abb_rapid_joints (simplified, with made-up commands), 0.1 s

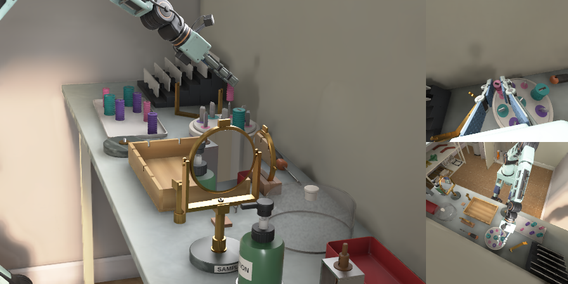R joints -40 44 -22 83 -17 9 -141, 754 275 160, 75 9 -66, 12 -99 1, 20. Torso joints 300. Base. Camera 190 -1550 678, 26 90 -35, 96 -26 3
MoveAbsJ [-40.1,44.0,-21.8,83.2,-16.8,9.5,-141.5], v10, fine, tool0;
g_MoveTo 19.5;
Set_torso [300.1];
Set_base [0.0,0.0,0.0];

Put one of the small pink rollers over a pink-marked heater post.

MoveAbsJ [-40.8,44.3,-22.5,83.6,-16.7,8.9,-140.8], v30, fine, tool0;
g_MoveTo 11.8;
